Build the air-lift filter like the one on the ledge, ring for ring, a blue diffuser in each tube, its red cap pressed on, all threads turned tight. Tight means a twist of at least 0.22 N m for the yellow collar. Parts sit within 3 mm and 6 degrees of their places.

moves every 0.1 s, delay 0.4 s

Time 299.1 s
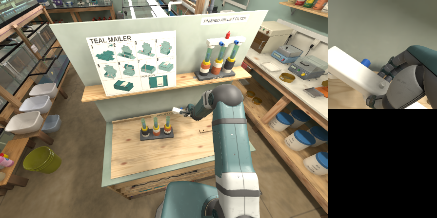C550 R542696405476595520530488595034t516522625i521571625m504571625e550576323 E514549

R457468480499492500500
R455470479500491500500
R454473478500491500500
R453476477500490500500
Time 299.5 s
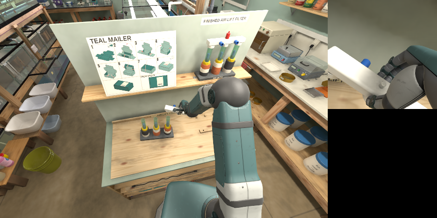C550 R527680398475595518520487597034t516522625i521571625m504571625e544562313 E514549

R452480477500490500500
R451487477500490500500
R454495478499490500500
R465506484499493500500
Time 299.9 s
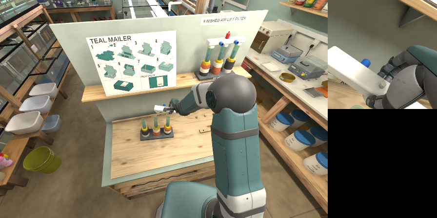C550 R509668389473595514507488599034t516522625i521571625m504571625e538553302 E514549

R478513490500496501500t500519495i500487497m501494498
R489511495500498501500
hold
R499500499
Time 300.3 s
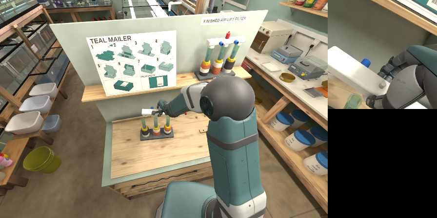C550 R490664380471595510493488599034t516522625i521571625m504571625e533549295 E514549

hold
hold
R500500501499500499500
R500501501497499498500
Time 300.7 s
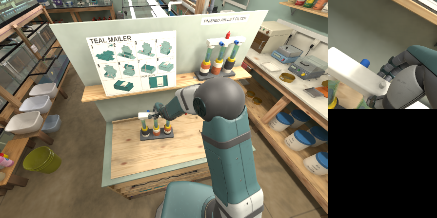C550 R486667378471595509491488599034t515522624i521571625m504571625e529551296 E514549

R501501501496499498500
R501501501496499498500
R500501501497499498500
R500502501497499498500
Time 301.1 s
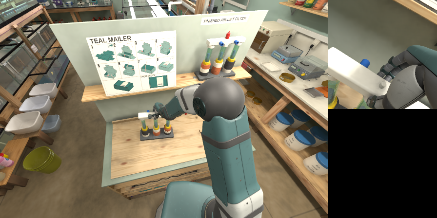C550 R486668378472596507490490599034t515522624i521571625m504571625e529551297 E514549

R500504501
R501506500
R501508500
R500508500
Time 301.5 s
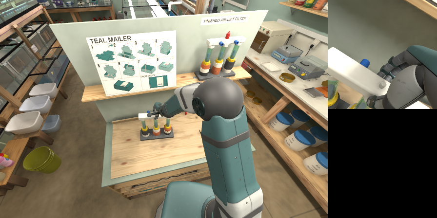C550 R486668378475597502489495599034t515522624i521571625m504571625e529552297 E514549

R500508500t502519495m500494498
R500507499
R501504499
hold
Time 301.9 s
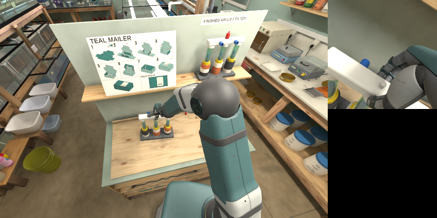C550 R486672378475597501489496599034t515522624i521571625m504571625e528554299 E514549

R500500500
hold
hold
hold
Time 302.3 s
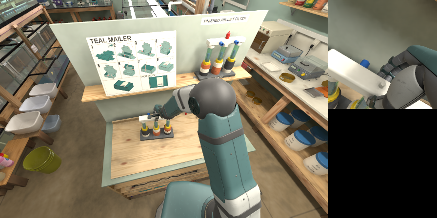C550 R487673378475597502489495599034t515522624i521571625m504571625e528554300 E514549

Rt501510498i500494498m500497499
Rt500501500i500499500m500499500
Rt500498500i500502500m500502500
Rt500496500i500504500m500504500
Rt500494500i500507500m500508500
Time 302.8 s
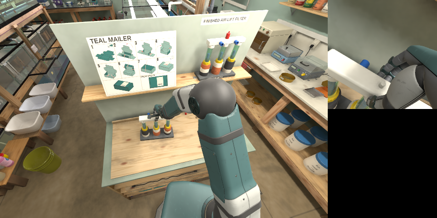C550 R486673378475597502489495599034t515522624i521571625m504571625e528555300 E514549

Rt500494500m500506500
Rt500497500m500503500
hold
hold
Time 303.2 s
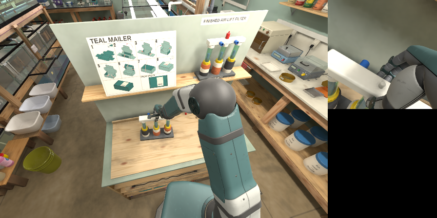C550 R486673378475597502489495599039t515519625i521573625m504573625e528555300 E514549

hold
R501492500
R502479501
R502476501
R501485500
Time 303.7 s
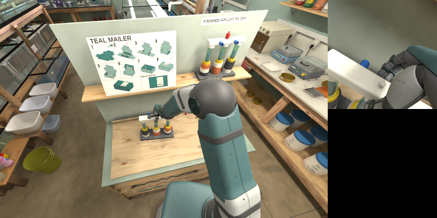C550 R486674378475597502489496599049t515515625i521578625m504579625e528555300 E514549

hold
hold
hold
R516487509501506503500t500506500i500495500m500490500
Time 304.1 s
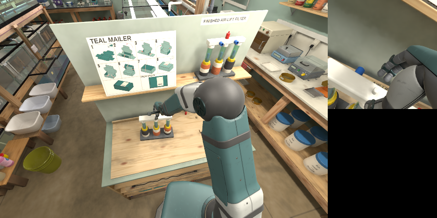C550 R487666378475597502489495599049t515515625i521578625m504579625e529551297 E514549

R531476518501513506500
R542480524502517508500t500506500i500495500m500495500
R545494526503517508500t500505500i500495500m500497500
R547506528504518509500t500505500i500495500
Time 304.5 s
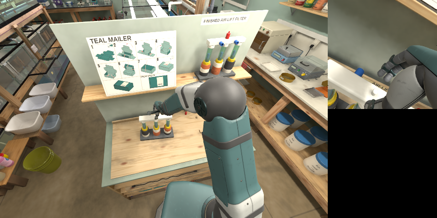C550 R487666378475597502489495599049t515515625i521578625m504578625e530551296 E514549

R548512528504518509500t501508498i500495499m500496499
R549518527504517509500t500502500i500498500m500499500
R549522527505517509500
R548527527505516509500
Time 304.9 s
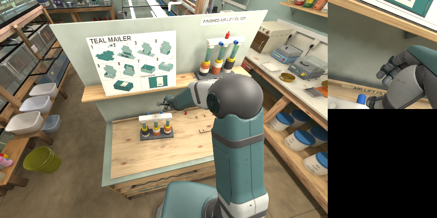C550 R503660389466593512514492599034t515522625i521572625m504570625e536549296 E514549

R546531527505515508500
R544535525505514508500
R543537523505513507500
R540541521505512507500
